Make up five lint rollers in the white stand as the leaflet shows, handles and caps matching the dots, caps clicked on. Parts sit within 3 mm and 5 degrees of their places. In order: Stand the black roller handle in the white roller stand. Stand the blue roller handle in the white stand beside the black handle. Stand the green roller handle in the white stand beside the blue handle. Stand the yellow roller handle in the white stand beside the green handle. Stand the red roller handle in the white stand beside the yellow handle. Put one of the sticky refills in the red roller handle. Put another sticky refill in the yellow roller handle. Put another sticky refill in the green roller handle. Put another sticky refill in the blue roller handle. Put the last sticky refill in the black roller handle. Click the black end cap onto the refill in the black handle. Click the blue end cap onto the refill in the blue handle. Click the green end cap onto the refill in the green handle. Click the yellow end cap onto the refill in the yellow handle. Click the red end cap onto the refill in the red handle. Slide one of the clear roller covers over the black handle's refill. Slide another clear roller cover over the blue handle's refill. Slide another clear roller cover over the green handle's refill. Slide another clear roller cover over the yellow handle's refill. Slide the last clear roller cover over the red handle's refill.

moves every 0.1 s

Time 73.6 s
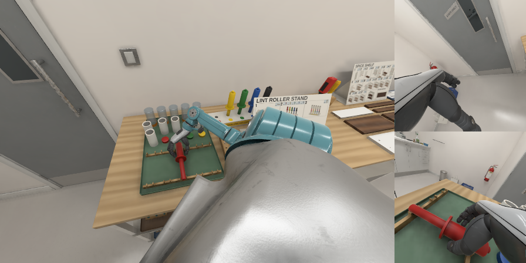C546 R479644349508593463402500479048t515515624i522578625m504579625e549599326 L368522214500600500585500447096t515512623i521394624m504394625e400526152 E442546

hold
R500500500
Rt500503500i500497500m500497500
Rt500508500i500491500m500492500
Rt500512500i500488500m500488500
Rt500511500i500489500m500489500
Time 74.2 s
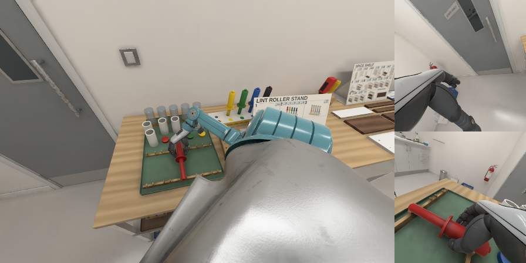C546 R479644349508593464402500479034t515522624i522571626m504572625e549599326 L368522214500600500585500447096t515512623i521394624m504394625e400526152 E442546

Rt500501500i500499500m500495500
Rt501510498i499492498m501497499
Rt502523493i499484495m501494497
Rt503533488i499478492m501490495
Ri499478492
Rt503532489i499476492m500487496
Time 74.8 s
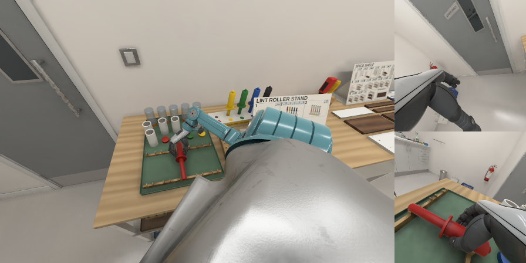C546 R479644350508593464402500479030t515524624i522569625m504569625e549599326 L368522214500600500585500447096t515512623i521394624m504394625e400526152 E442546

hold
Rt503532488m500488496
hold
R500498500
R500486500
R501472501502500500500e504497503
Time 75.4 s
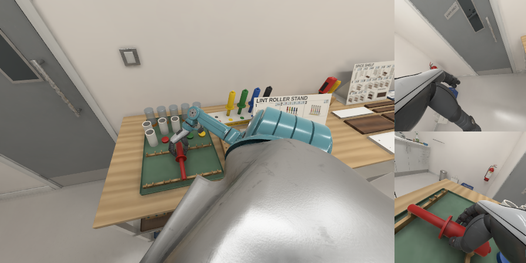C546 R479642349508593464402500479030t515524624i522568626m504569625e549598326 L368522214500600500585500447096t515512623i521394624m504394625e400526152 E442546

R501459502508501500500
R502452503513502501500
R503451507517502501500
R505455511518502501500
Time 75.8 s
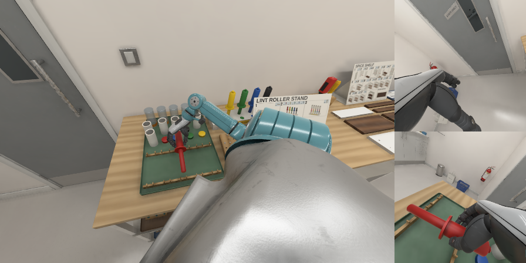C546 R479623352506598481402503481030t515524624i522568626m504569625e555595329 L368522214500600500585500447096t515512623i521394624m504394625e400526152 E442546

R507459517519503501500
R508464523519503501500
R510471530519503501500
R512478535519503501500
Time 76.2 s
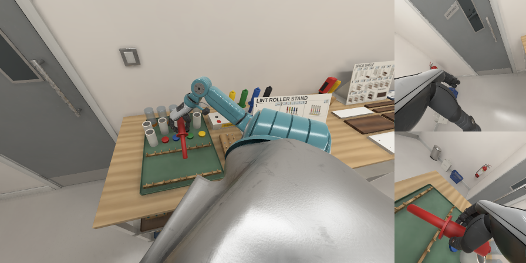C546 R483608362504600509401505487030t515524624i522568626m504569625e560588333 L368522214500600500585500447096t515512623i521394624m504394625e400526152 E442546

R514486539519503501500e508495500
R515492540519503501500
R517495540520503501500
R520495539520503501500
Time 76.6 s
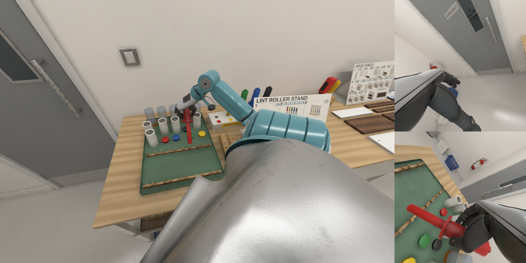C546 R489603380504593536400507493030t515524624i522568626m504569625e564587332 L368523214500600500585500447096t515512623i521394624m504394625e400526152 E442546

R523496537520503502500
R526496535520503501500
R529496533520503501500
R531496531520503501500t504533488
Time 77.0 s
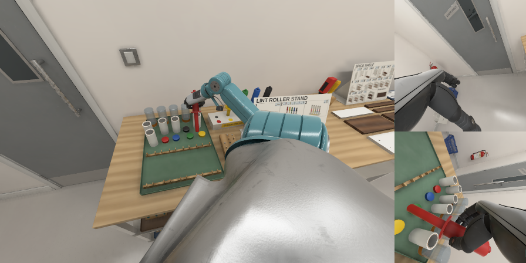C546 R500601397504579561400505499030t515524624i522568626m504569625e569589326 L368523214500600500585500447096t515512623i521394624m504394625e400526152 E442546

R534497529520503501500
R536497527519503501500
R537498525519503501500
R538499524520504501500e506511477
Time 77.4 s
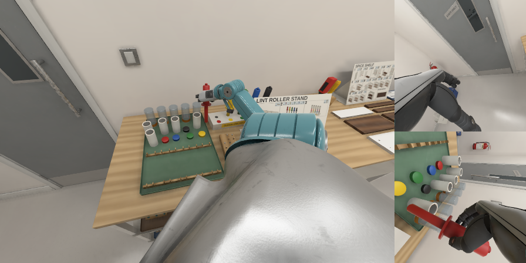C546 R515599409505559580400503504030t515524624i522568626m504569625e574593317 L368522214500600500585500447096t515512623i521394624m504394625e400526152 E442546

R540501524519504501500e506508479
R539504524517503501500e508503485
R531510519512502500500e507499491
R520514513506501500500e504499496
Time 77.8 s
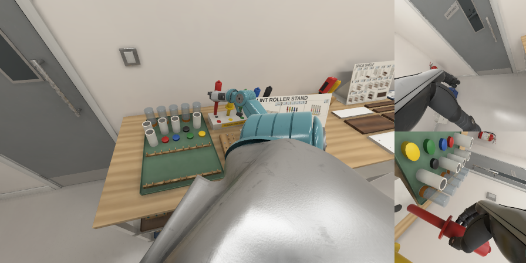C546 R531600419508539592400500509030t515524624i522568626m504569625e577594310 L368522214500600500585500447096t515512623i521394624m504394625e400526152 E442546

R509510506
hold
R500500500
hold
R500501500
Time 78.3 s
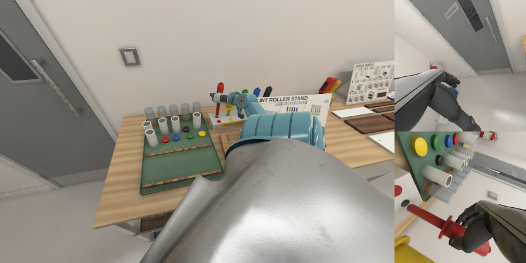C546 R533602421508537592400500509030t515524624i522568626m504569625e577594310 L368522214500600500585500447096t515512623i521394624m504394625e400526152 E442546

R500505499
R500510498500500501500
R500513498
R500513499
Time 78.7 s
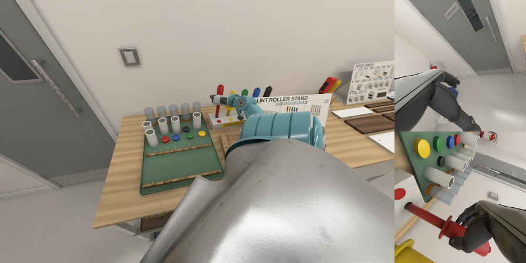C546 R533606421508537592400499509030t515524624i522568626m504569625e577595309 L368522214500600500585500447096t515512623i521394624m504394625e400526152 E442546

R500508500
hold
hold
hold
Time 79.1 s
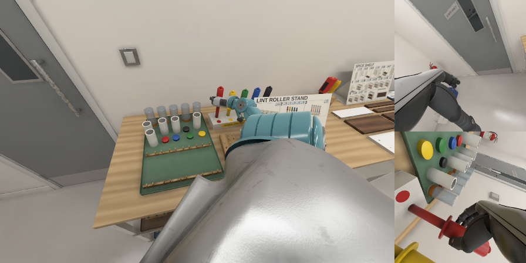C546 R533608421508537592400499509030t515524624i522568626m504569625e577595308 L368522214500600500585500447096t515512623i521394624m504394625e400526152 E442546

R500507500
R500515500
R500518500
R500516500t505533488
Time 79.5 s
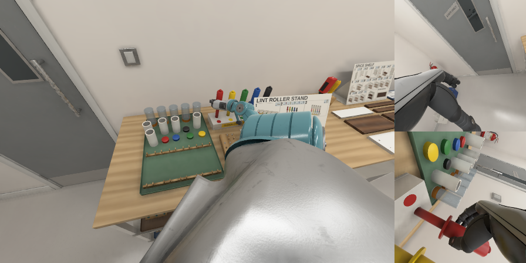C546 R533613421508537592400499509030t515524624i522568626m504569625e576595308 L368522214500600500585500447096t515512623i521394624m504394625e400526152 E442546

R500514500
R500510500
hold
hold
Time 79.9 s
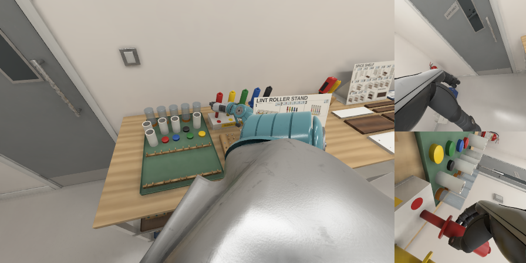C546 R533617421508537592400499509030t516523624i522568626m504569625e576596308 L368522214500600500585500447096t515512623i521394624m504394625e400526152 E442546

R500501499
hold
R500501500t503526492i498482494m500491497
Rt501509498i499494498m500497499
Rt500499500i500501500m500501500
Ri501501500
Rt501499500i501502500m500502500
Rt501498500i500502500m500502500
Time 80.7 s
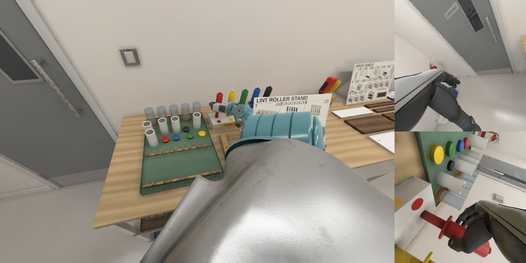C546 R533617421508537592400499509035t516521624i523571626m504571625e576596308 L368522214500600500585500447096t515512623i521394624m504394625e400526152 E442546

Rt501495500i500506500m500506500
Rt500495500i499506500m500506500
Rt499497500i499504500m500504500
Rt499500500
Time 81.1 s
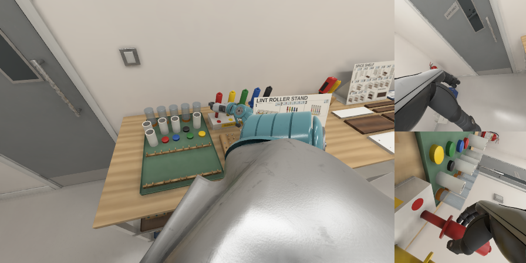C546 R533617421508537592400499509045t516516624i522577626m504577625e576596308 L368522214500600500585500447096t515512623i521394624m504394625e400526152 E442546

hold
hold
R499495489
R496491477
R486488471499500501500e494513476
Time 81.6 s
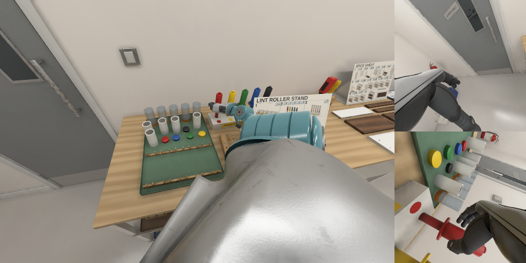C546 R532615416508537592400499509044t515517624i521577626m504577625e577597303 L368522214500600500585500447096t515512623i521394624m504394625e400526152 E442546

R475486472497501501500t500499500i500501500m500501500e482519481
R461489484491502502500e468521499
R451493497486504504500t500498500i500502500m500502500
R446495505484505504500
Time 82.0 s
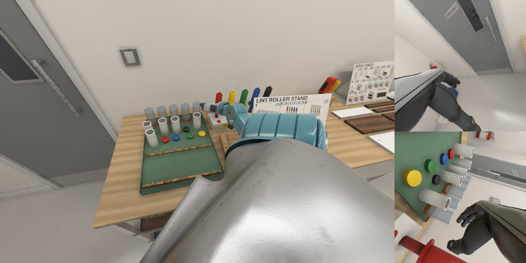C546 R517611409509548587401497512046t515516624i521577626m504578625e564605303 L368522214500600500585500447096t515512623i521394624m504394625e400526152 E442546

R446496508483505504500t500498500i500502500m500502500
R447495508482504505500
R447495506482504505500t500498500i500502500m500502500e453495533
R447497503483504505500e451493529
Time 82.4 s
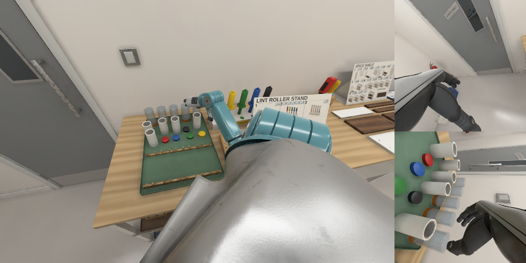C546 R495611411511569571402494520050t515514624i521579626m504580625e545605317 L368522214500600500585500447096t515512623i521394624m504394625e400526152 E442546

R446497500483504505500t500498500i500502500m500502500e452490525
R447497497483504505500e454488521
R448497494483504505500t500498500i500502500
R448497490483505504500
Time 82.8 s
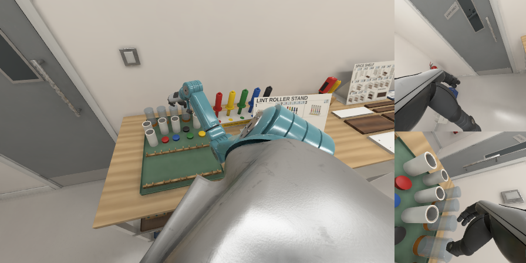C546 R475610410510584554404494527053t515513624i521581626m504582625e525600326 L368522214500600500585500447096t515512623i521394624m504394625e400526152 E442546

R449497487483505504500t500498500i500502500m500502500
R450498483483504505500
R451499481483504505500t500498500i500502500m500502500
R452500480483504505500
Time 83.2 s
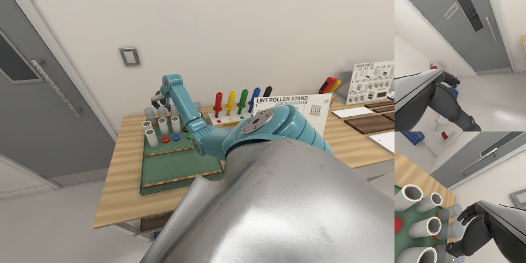C546 R451610401507596527407496536057t515511624i522583626m504583625e507593329 L368522214500600500585500447096t515512623i521394624m504394625e400526152 E442546

R453502480483504505500t500498500m500502500
R455508480484504505500
R459515481486504504500
R472519487492502503500
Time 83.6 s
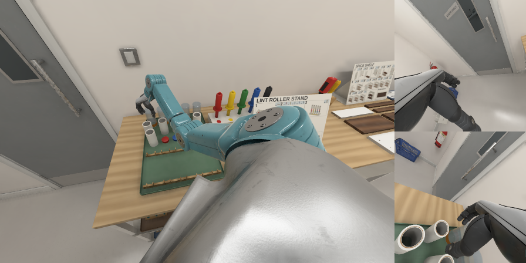C546 R433612393502600505409500542060t515509624i522584626m504585625e495586328 L368522214500600500585500447096t515512623i521394624m504394625e400526152 E442546

R486520494497501502500
R495513498
hold
R500500500
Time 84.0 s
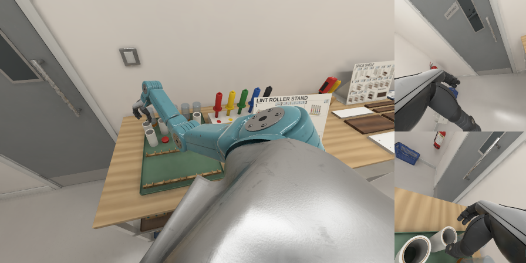C546 R427619390500600500410500543060t515509624i522584626m504585625e493586327 L368522214500600500585500447096t515512623i521394624m504394625e400526152 E442546

hold
R500502500
R501508500
R501515500
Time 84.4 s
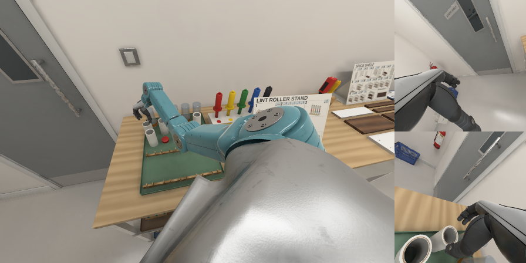C546 R427620390500600500410500543060t515509624i522584626m504585625e493586327 L368522214500600500585500447096t515512623i521394624m504394625e400526152 E442546

R501521500
R501523500
R501520500
R500514500
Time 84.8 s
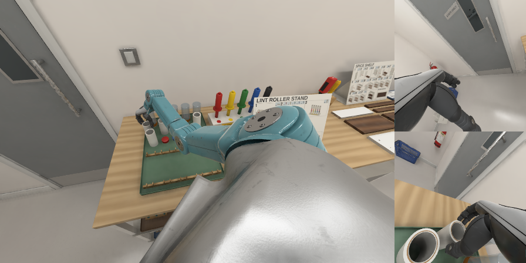C546 R428629390500600500410500543060t515509624i522584626m504585625e495588326 L368522214500600500585500447096t515512623i521394624m504394625e400526152 E442546

R500508500
hold
hold
Rt500503500i500498500m501497500
Rt500509500i500492500m501492500
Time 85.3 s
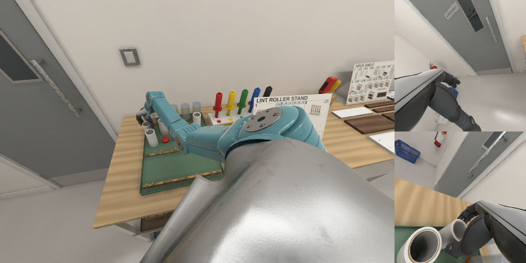C546 R428631390500600500410500543058t515510624i522583626m504584625e495588326 L368522214500600500585500447096t515512623i521394624m504394625e400526152 E442546

Rt500512500i500488500m500488500
Rt500501500i500499500m500499500
Rt501506499i499497499m500499499
Rt501516497i499491498m500497499
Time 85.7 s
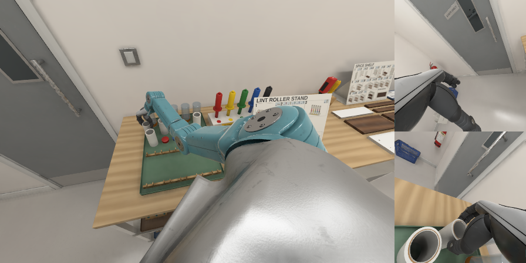C546 R428631390500600500410500543047t515516624i521578626m504578625e495588326 L368522214500600500585500447096t515512623i521394624m504394625e400526152 E442546

Rt502527494i499483497m500491498
hold
Rt502525494i500481496m500491498
hold
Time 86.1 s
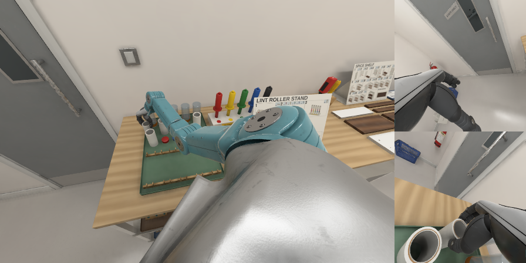C546 R428631390500600500410500543042t515520624i521577625m504576625e495588326 L368522214500600500585500447096t515512623i521394624m504394625e400526152 E442546

hold
hold
R500487500
R500473500e493495501
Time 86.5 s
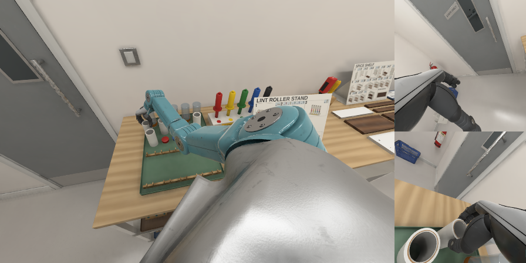C546 R428627390500600501410500543041t515519624i522576625m504575625e495588326 L368522214500600500585500447096t515512623i521394624m504394625e400526152 E442546

R500458501
R500450501500502499500
R504446503500507499500
R508447505499511500500
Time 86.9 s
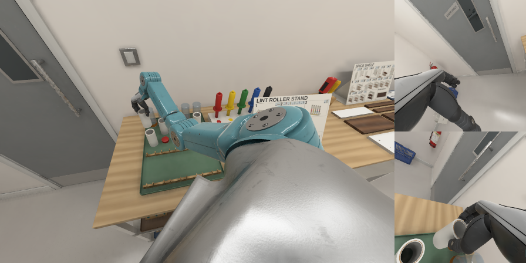C546 R429606391500600500413500549041t515519624i522576625m504575625e491584328 L368522214500600500585500447096t515512623i521394624m504394625e400526152 E442546

R514449509499515500500
R520451514500517500500
R527457519500517500500
R533464522500517499500
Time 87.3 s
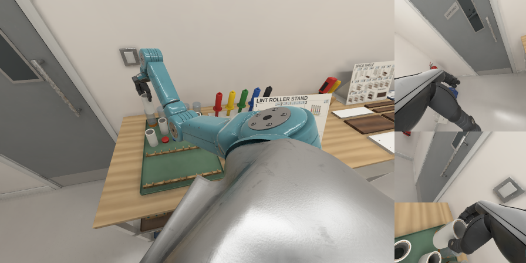C546 R439587398500600500427500569041t515519624i522576625m504575625e491578332 L368522214500600500585500447096t515512623i521394624m504394625e400526152 E442546

R538473526500518499500
R542481528500518500500
R544487528500517500500
R546489527500517500500
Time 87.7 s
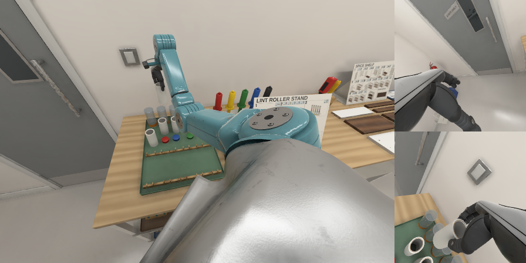C546 R454580408500600500445500583041t515519624i522576625m504575625e495574338 L368522214500600500585500447096t515512623i521394624m504394625e400526152 E442546

R548490525501518499500
R549491523501518499500
R550491520500517500500
R551491516500517500500
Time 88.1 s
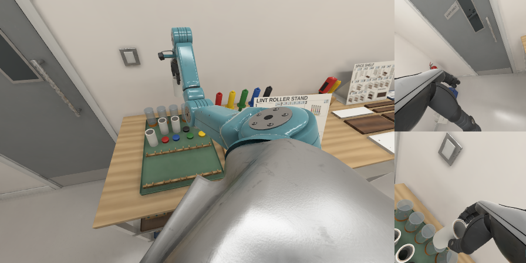C546 R478575418500600500471500596041t515519624i522576625m504575625e503572343 L368522214500600500585500447096t515512623i521394624m504394625e400526152 E442546

R552491513500518499500
R552491510500518499500
R553491507500517500500
R554491504500517500500
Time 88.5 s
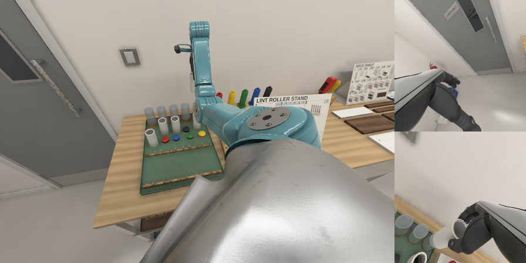C546 R500571422500600500497500600041t515519624i522576625m504575625e511572347 L368522214500600500585500447096t515512623i521394624m504394625e400526152 E442546

R554491502500518499500
R553491501500517499500
R553493500500516499500
R552496500500513500500
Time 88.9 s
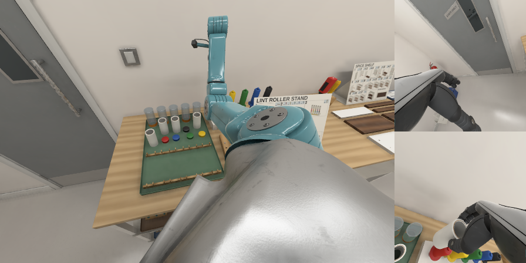C546 R523568423500600500521500598041t515519624i522576625m504575625e520571349 L368522214500600500585500447096t515512623i521394624m504394625e400526152 E442546

R540501500500508500500
R527504500500504499500
R513504500
hold
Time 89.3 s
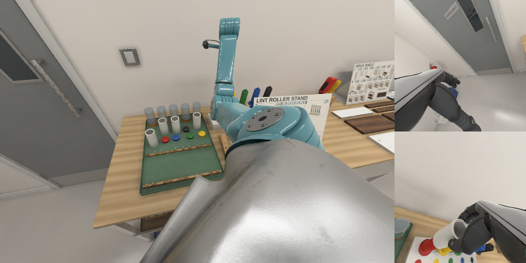C546 R533569423501600500526500596041t515519624i522576625m504575625e525572349 L368522214500600500585500447096t515512623i521394624m504394625e400526152 E442546

hold
hold
R500509499
R500518498
R500520499
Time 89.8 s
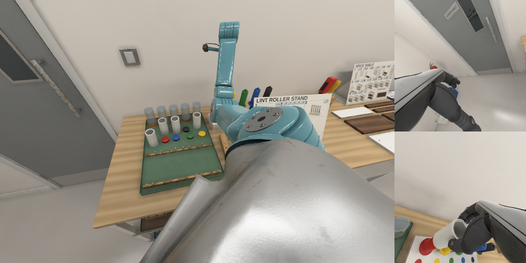C546 R533573422501600500526499596041t515519624i522576625m504575625e525575348 L368522214500600500585500447096t515512623i521394624m504394625e400526152 E442546

R500518500
R500520500
R499525499
R500532500
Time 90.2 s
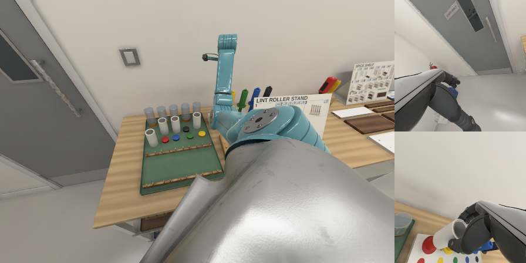C546 R533582422501600500526500596041t515519624i522576625m504575625e525581345 L368522214500600500585500447096t515512623i521394624m504394625e400526152 E442546

R500538500
R500538500
R500533500t504525493i498482496m501492498
R500525500
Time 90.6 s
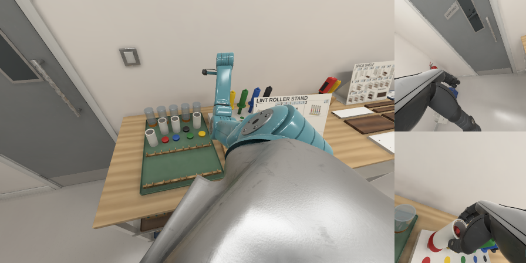C546 R533597422501600500526500597041t515519624i521576625m504575625e525589339 L368522214500600500585500447096t515512623i521394624m504394625e400526152 E442546

R500516500
R500508499
hold
Rt501525494
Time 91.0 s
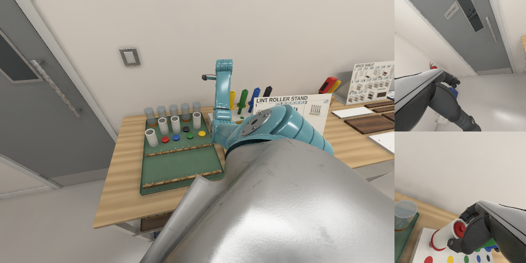C546 R533602422501600500526499596041t517519624i520576625m504575625e525591337 L368522214500600500585500447096t515512623i521394624m504394625e400526152 E442546

hold
Rt500519496i500486498m500494499
Rt500507499i500495500m500498500
Rt501500500i500501500m500501500
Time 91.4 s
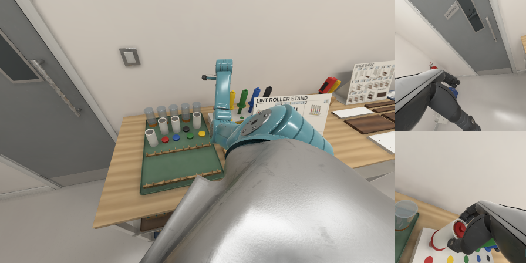C546 R533602422501600500526499596042t516519624i521576625m504575625e525591337 L368522214500600500585500447096t515512623i521394624m504394625e400526152 E442546

Rt501499500i500501500m500501500
Rt500499500i500502500m500502500
Rt500498500i500502500m500502500
Rt500494500i500505500m500506500
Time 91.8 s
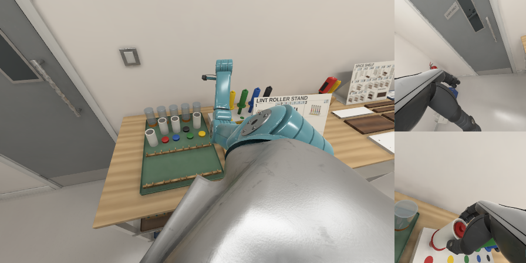C546 R533602422501600500526500596048t517516624i521580625m504578625e525591337 L368522214500600500585500447096t515512623i521394624m504394625e400526152 E442546

Rt499493500i500506500m500506500
Rt499495500i500504500m500504500
Ri500501500
Ri500499500
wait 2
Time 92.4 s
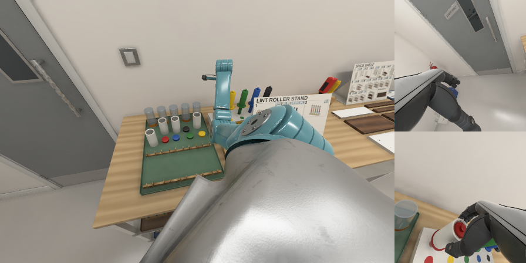C546 R533602422501600500526500596058t516510624i521584625m504583625e525591337 L368522214500600500585500447096t515512623i521394624m504394625e400526152 E442546

R500487501
R497476500
R482475497500497500500
R464482494500493500500
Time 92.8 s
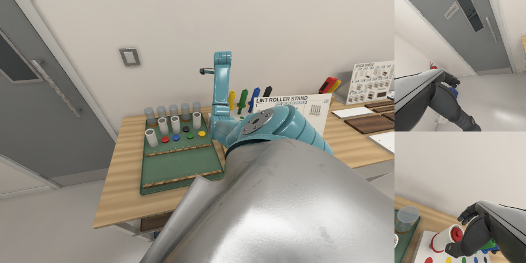C546 R528594421501600500523499597058t516510624i521583625m504583625e524588339 L368522214500600500585500447096t515512623i521394624m504394625e400526152 E442546

R452492492500488500500
R448501491500484500500m500501500
R447507491499483501500
R448508490499482501500
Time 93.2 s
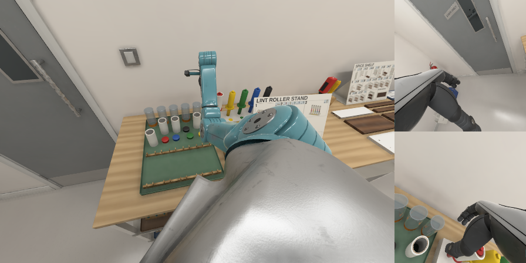C546 R506594418501600500501500600059t516510624i521583625m504584625e516588337 L368522214500600500585500447096t515512623i521394624m504394625e400526152 E442546

R449509488500482500500
R449510486500482500500i500501500
R449510484500482501500
R451510481500483501500
